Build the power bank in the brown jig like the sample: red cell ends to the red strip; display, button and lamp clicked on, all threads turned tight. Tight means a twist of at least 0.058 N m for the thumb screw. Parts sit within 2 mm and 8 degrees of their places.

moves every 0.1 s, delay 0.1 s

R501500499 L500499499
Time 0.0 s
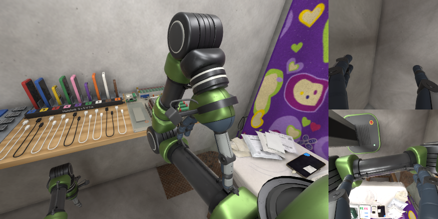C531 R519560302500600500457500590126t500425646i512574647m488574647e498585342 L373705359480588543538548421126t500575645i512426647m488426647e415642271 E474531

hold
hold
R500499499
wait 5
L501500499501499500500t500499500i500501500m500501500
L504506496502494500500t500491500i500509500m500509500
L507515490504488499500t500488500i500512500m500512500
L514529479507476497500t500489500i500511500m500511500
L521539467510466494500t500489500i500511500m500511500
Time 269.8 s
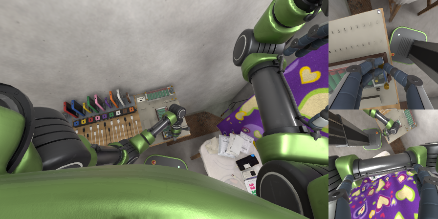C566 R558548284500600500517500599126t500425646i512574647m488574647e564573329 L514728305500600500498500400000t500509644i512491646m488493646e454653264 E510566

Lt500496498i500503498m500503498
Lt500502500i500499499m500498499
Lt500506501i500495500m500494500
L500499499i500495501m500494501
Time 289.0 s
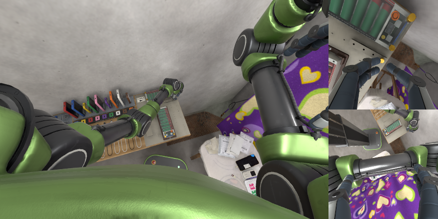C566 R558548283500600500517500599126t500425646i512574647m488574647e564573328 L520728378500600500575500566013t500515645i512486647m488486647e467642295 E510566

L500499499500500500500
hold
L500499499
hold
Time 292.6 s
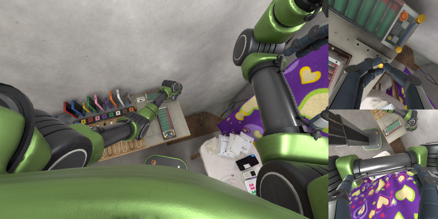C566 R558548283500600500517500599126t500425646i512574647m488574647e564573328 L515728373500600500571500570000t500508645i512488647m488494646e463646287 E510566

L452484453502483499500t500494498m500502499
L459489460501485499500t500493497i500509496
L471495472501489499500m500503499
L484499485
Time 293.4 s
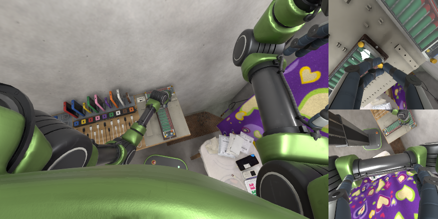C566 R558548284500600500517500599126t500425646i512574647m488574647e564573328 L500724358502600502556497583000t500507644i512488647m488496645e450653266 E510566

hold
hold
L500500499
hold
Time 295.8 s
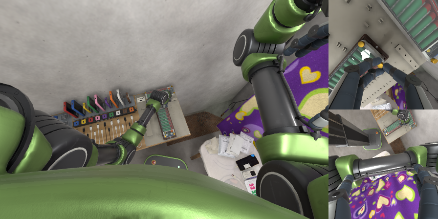C566 R558548284500600500517500599126t500425646i512574647m488574647e564573329 L500724358502600502556497583000t500507644i512488647m488496645e451653266 E510566

L500501500
L500503501
L500505501
L500505500
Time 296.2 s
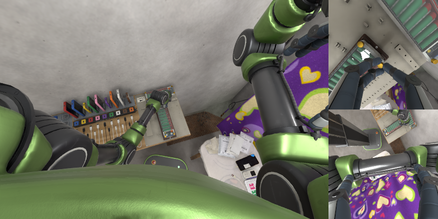C566 R558548284500600500517500599126t500425646i512574647m488574647e564573329 L500725359502600502556497583000t500507644i512488647m488496645e451653267 E510566

L500504499
L500503499
L500503499
L500503499
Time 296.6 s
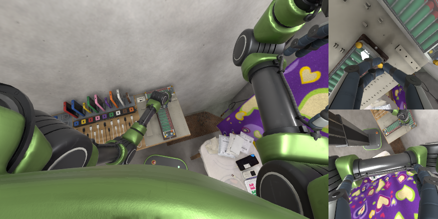C566 R558548283500600500517500599126t500425646i512574647m488574647e564573329 L500727359502600502556497583000t500507644i512488647m488496645e451653267 E510566

L499503499
L499502499
L499502499
L499502499
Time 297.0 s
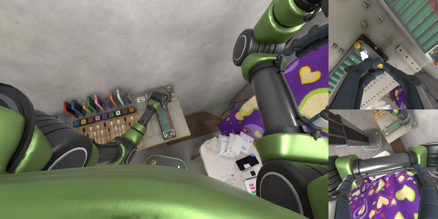C566 R558548284500600500517500599126t500425646i512574647m488574647e564573329 L500728359502600502556497583000t500507645i512488647m488496645e451653267 E510566

hold
Li500507498m500502499
Lt500494498
Lt500493497i500508498m500503499
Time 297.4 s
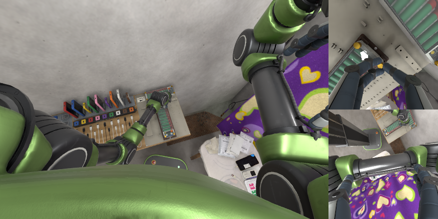C566 R558548284500600500517500599126t500425646i512574647m488574647e564573329 L500728359502600502556497583000t500507645i512489647m488496645e451653267 E510566

hold
hold
L500500499499507501500i500507497
L501500499498514502500
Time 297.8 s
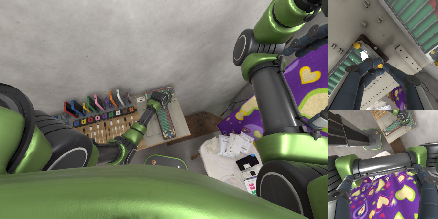C566 R558548284500600500517500599126t500425646i512574647m488574647e564573329 L500728359501600502559498581000t500507645i512489647m488497645e451653268 E510566

L502500499499525501500
L502500499500534500500
L502499498501545499500t500494497m500502499
L502499497501553499500t500493497
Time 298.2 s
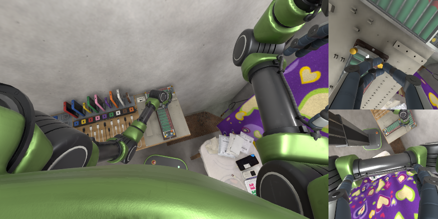C566 R558548284500600500517500599126t500425646i512574647m488574647e564573329 L500728359500600501582499557000t500507644i512489647m488496645e452652271 E510566

L501499497501560499500
L500499496500563499500t500494498i500507498
L499499496500565499500
L499499496500565500500t500493497m500503499
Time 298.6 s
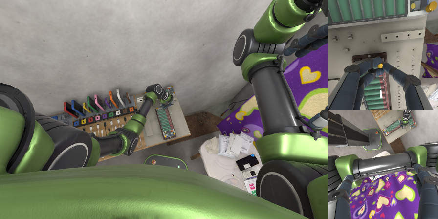C566 R558548284500600500517500599126t500425646i512574647m488574647e564573329 L501728357501600500599499489000t500507645i512488647m488496645e454650280 E510566

L498499497500565500500
L498499497499565500500i500508497
L497499497499565500500
L497499498499565501500
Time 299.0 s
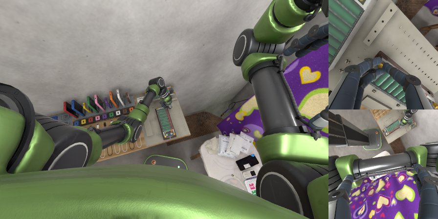C566 R558548283500600500517500599126t500425646i512574647m488574647e564573329 L500728357502600500564499423000t500507645i512488647m488497645e459645293 E510566

L497500498500565501500
L497500499500565501500
L497499499500565501500
L497499500500565501500
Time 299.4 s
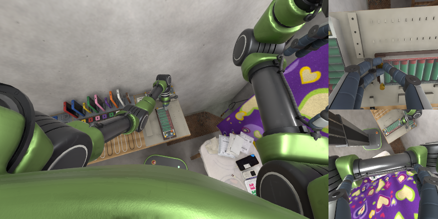C566 R558548283500600500517500599126t500425646i512574647m488574647e564573328 L499728356501600499494499400000t500507645i512489647m488497645e466638301 E510566

L497499500500566501500
L497499501500566501500
L497499501500566501500
L497499501501565501500
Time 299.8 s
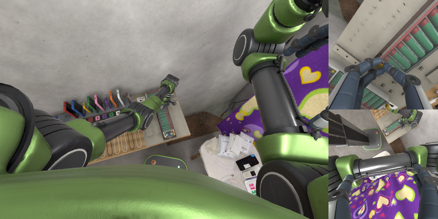C566 R558548283500600500517500599126t500425646i512574647m488574647e564573328 L498728357500600498427499432000t500507645i512489647m488497645e471637300 E510566

L498499502501566501500
L499499502502566501500
L500499502502566501500
L500499502502566501500
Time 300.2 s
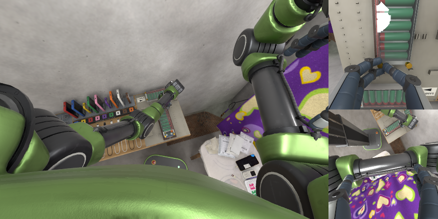C566 R558548283500600500517500599126t500425646i512574647m488574647e564573328 L498728358499600498400499501000t500507645i512489646m488497645e470643290 E510566

L501499502502566501500
L501499502502566500500
L502499502502566500500
L502499502502566500500
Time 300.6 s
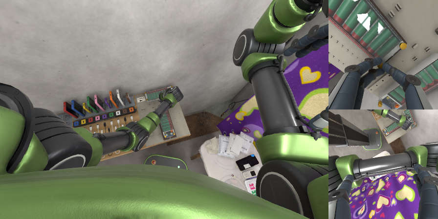C566 R558548283500600500517500599126t500425646i512574647m488574647e564573328 L498728359499600499428500570000t500507645i512489646m488497645e463649279 E510566

L502499501502565500500
L502499500502564499500
L502499500502557499500
L502499499501549499500
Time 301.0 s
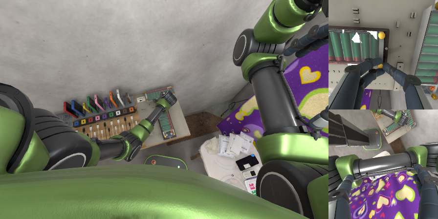C566 R558548283500600500517500599126t500425646i512574647m488574647e564573328 L499728359499600499494500600000t500507645i512490646m488498645e455652271 E510566

L502500498501538499500
L501500498501528499500
L501500498501517499500
hold
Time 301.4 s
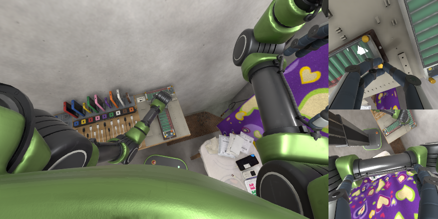C566 R558548283500600500517500599126t500425646i512574647m488574647e564573328 L500728359499600500530500595000t500507645i512490646m488498645e453653269 E510566

hold
hold
hold
hold
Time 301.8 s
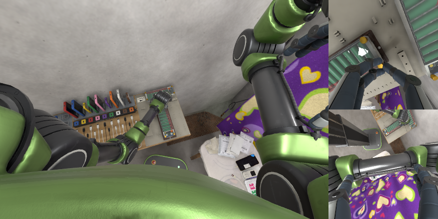C566 R558548283500600500517500599126t500425646i512574647m488574647e564573328 L500728359499600500533500595000t500507645i512490646m488498645e453653269 E510566

hold
hold
hold
hold
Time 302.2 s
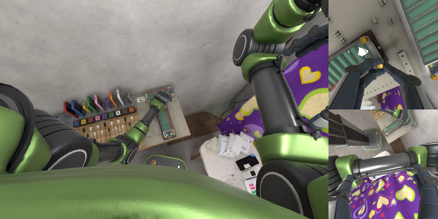C566 R558548283500600500517500599126t500425646i512574647m488574647e564573328 L500728359500600500533500595000t500507645i512490646m488498645e453653269 E510566

hold
hold
hold
hold
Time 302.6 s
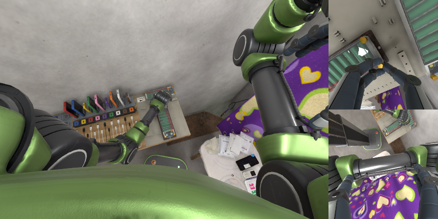C566 R558548283500600500517500599126t500425646i512574647m488574647e564573328 L500728359500600500533500595000t500507645i512490646m488498645e453653269 E510566

hold
hold
hold
L500500499501498500500t500497498i500504498m500497500
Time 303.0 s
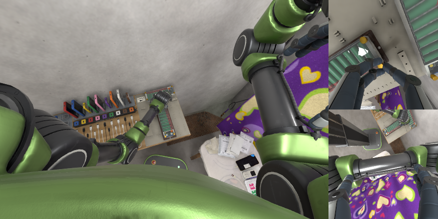C566 R558548283500600500517500599126t500425646i512574647m488574647e564573328 L500728359500600500533500595000t500507645i512490646m488498645e453653269 E510566

L499497500501490500500t500505500i500498500m500491501
L498494500502479499500t500509501i500495500m500488502
L497491501502463499500t500509501m500487502
L497490500502450500500i500496500m500488502
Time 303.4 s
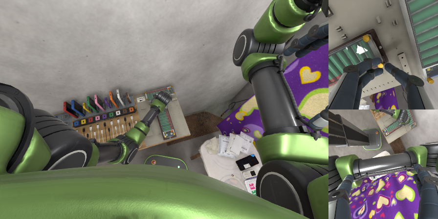C566 R558548283500600500517500599126t500425646i512574647m488574647e564573328 L499727359500600501505499600013t500516645i512485646m488487646e453653268 E510566

L497492500502439500500t500502500m500491501
L497495499501433500500i500499500m500498500
L497498498501430500500i500501500m500501500
L497499497500430501500i500501500m500503500
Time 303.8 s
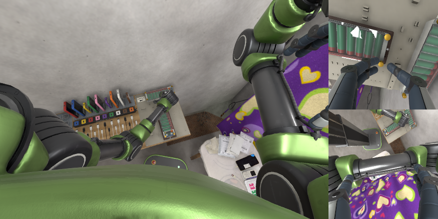C566 R558548284500600500517500599126t500425646i512574647m488574647e564573329 L498725359500600501442499581017t500517645i512484646m488482647e460651275 E510566

L498499496500430501500m500502500
L498499495499430501500
L499498495499430501500
L500498495499430500500
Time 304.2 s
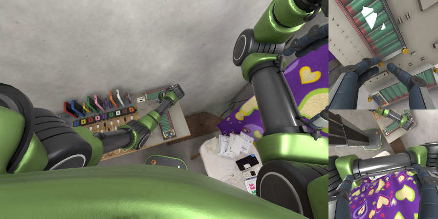C566 R558548283500600500517500599126t500425646i512574647m488574647e564573328 L497726357499600500401499513015t500517645i512484646m488484647e468645287 E510566

L500499496499430501500
L501499496499430500500
L501499496502430497500
L501499496505430494500
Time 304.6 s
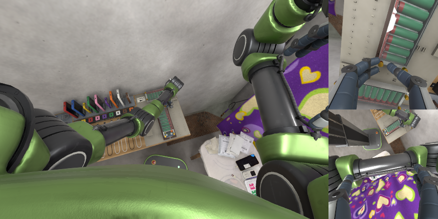C566 R558548283500600500517500599126t500425646i512574647m488574647e564573328 L498726356499600500423499436015t500517645i512484646m488484647e470639298 E510566

L501499497502430498500
L502498498496430501500
L503498499493430501500
L503499499495430500500
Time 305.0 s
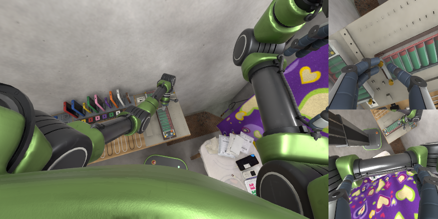C566 R558548283500600500517500599126t500425646i512574647m488574647e564573329 L500725356500600499504499400015t500517645i512484646m488484647e466639300 E510566

L502499500498430500500
L502499500500430500500
L501498500500430499500
L501499500500430499500
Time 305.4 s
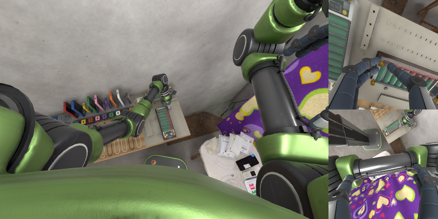C566 R558548283500600500517500599126t500425646i512574647m488574647e564573328 L500725356500600499569499428015t500517645i512485646m488484647e459645292 E510566

L501499501500430499500
L501499501501430499500
L501499502501430499500
L501499502501430499500
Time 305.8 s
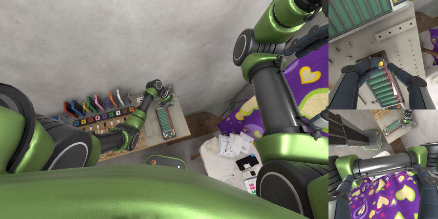C566 R558548283500600500517500599126t500425646i512574647m488574647e564573328 L501725358501600499599499512015t500517645i512485646m488484647e453651278 E510566

L500501502501433499500
L499503501501438500500
L498505500501449501500
L498506499500460501500
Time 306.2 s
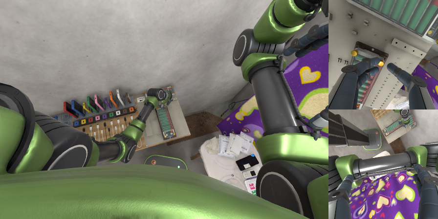C566 R558548283500600500517500599126t500425646i512574647m488574647e564573329 L500726358501600500573499569015t500517645i512485646m488484647e451653269 E510566

L498504499500475501500
hold
hold
hold
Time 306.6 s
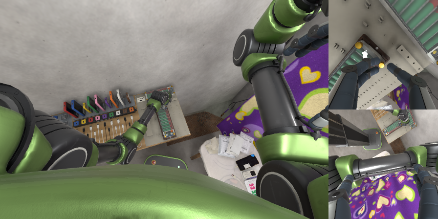C566 R558548284500600500517500599126t500425646i512574647m488574647e564573328 L500727358500600500556500583015t500517645i512485646m488484647e452653268 E510566

hold
hold
hold
L500501499t500498500i500502500m500503500
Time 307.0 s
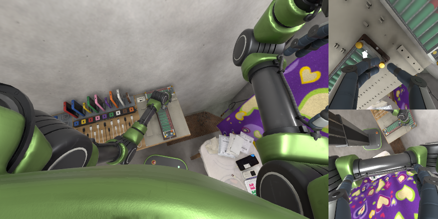C566 R558548283500600500517500599126t500425646i512574647m488574647e564573329 L500727358500600500556500583015t500517645i512485646m488484647e452653268 E510566

Lt500495500i500504500m500505500
L500501499i500505500m500505500
L501500500t500495500i500505500m500505500
L501500500500503500500t500495500i500505500m500505500
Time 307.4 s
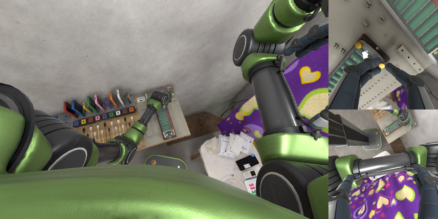C566 R558548284500600500517500599126t500425646i512574647m488574647e564573329 L500728358500600500556500583006t500512645i512488647m488489647e452653268 E510566

L502499500500508500500t500495500i500499500m500505500
L502499500501517499500t500499500i500502500m500503500
L502499499501526499500t500497498i500505498m500502499
L502499499501538499500t500494497i500509497m500504498
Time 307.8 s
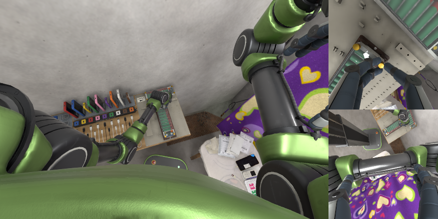C566 R558548284500600500517500599126t500425646i512574647m488574647e564573329 L500728358500600500569499572003t500510646i512488647m488492647e452653269 E510566

L502498498501548499500m500503498
L502498498501556499500
L501498497500561499500
L500498496500563499500i500509497
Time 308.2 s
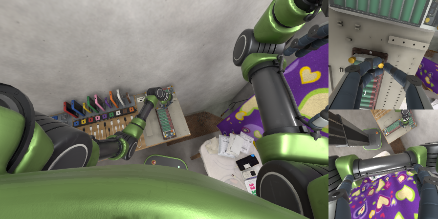C566 R558548284500600500517500599126t500425646i512574647m488574647e564573328 L501728358501600500599499511001t500509645i512488647m488494646e453651275 E510566

L500498496500564500500
L499499496500564500500t500494497i500510496m500503499
L499499496499564500500t500495498i500509497m500502500
L498498496499564500500t500494498i500510496m500503499
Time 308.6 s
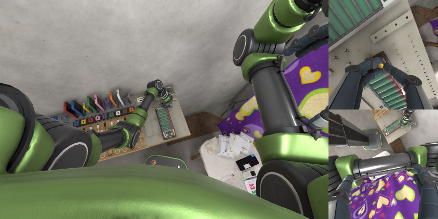C566 R558548283500600500517500599126t500425646i512574647m488574647e564573328 L500728357501600500586499448000t500508645i512489647m488494646e457647287 E510566

L498498496499565500500
L498499496499565500500t500493497i500511496m500504498
L498499497499565501500
L497499498500564501500i500512496
